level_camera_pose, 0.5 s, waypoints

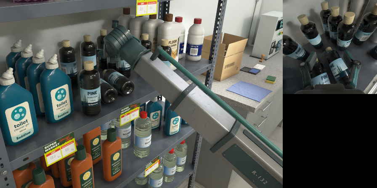R -111 350 986, -20 54 82, 98 8 19, 80. Base. Camera 1756, 2 46 89, 100 -3 0
R472588496480554582598508519080 B500500500

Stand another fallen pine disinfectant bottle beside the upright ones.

R464600479455579542581516556080
